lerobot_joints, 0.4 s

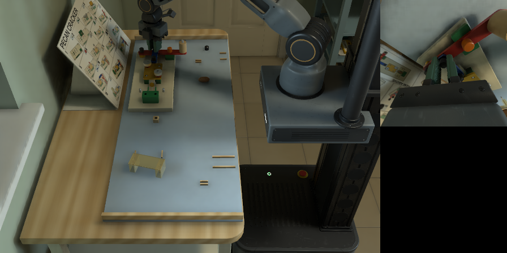R joints 27 52 74 0 55 93, 562 -254 76, 0 0 -100, -87 49 0, 16. Torso joints 518. Base. Camera 375 1151 1025, 3 -71 -70, -100 -2 -2
{"j1.pos": 26.8, "j2.pos": 51.7, "j3.pos": 73.6, "j4.pos": -0.1, "j5.pos": 54.8, "j6.pos": 92.9, "grip.pos": 17, "t1.pos": 517.9, "forward.pos": 0.0, "left.pos": 0.0, "turn_left.pos": 0.0}

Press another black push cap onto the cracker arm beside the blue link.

{"j1.pos": 26.8, "j2.pos": 51.3, "j3.pos": 73.6, "j4.pos": -0.1, "j5.pos": 55.2, "j6.pos": 92.9, "grip.pos": 0, "t1.pos": 518.0, "forward.pos": 0.1, "left.pos": 0.0, "turn_left.pos": 0.0}
